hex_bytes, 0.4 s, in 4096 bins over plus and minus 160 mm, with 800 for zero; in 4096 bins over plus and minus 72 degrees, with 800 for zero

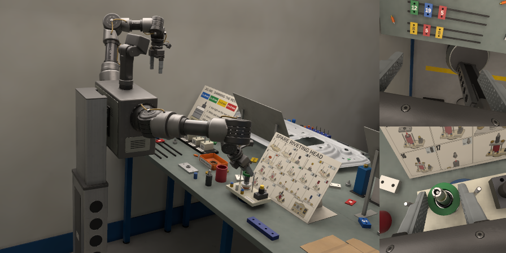R 337 834 1886, 55 77 34, 53 0 -85, 44. L -157 499 2482, 0 100 0, 47 0 -88, 110. Base. Camera 961, 2 32 95, 100 -7 0

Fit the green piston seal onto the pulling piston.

7C580084F800800800A94800800800800800800000800800800
